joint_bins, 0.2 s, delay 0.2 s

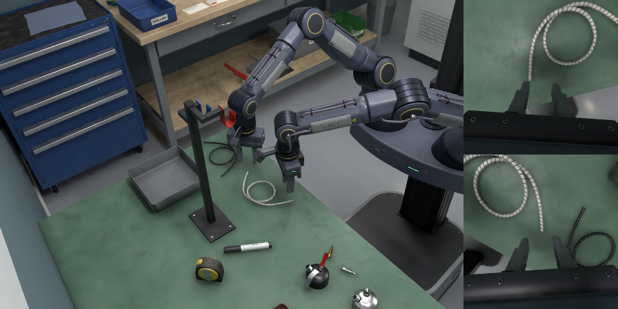R joints 8 41 0 73 -23 64 -31, 565 -311 908, 0 0 -100, 55 -84 0, 38. L joints -33 73 5 42 -22 78 13, 557 -139 908, 0 0 -100, -50 -87 0, 35. Torso joints 490. Camera 1243 522 1897, -44 -60 -67, -75 66 -9

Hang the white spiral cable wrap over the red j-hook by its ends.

127 134 128 122 128 128 129 87 130 132 128 122 128 128 125 81 128
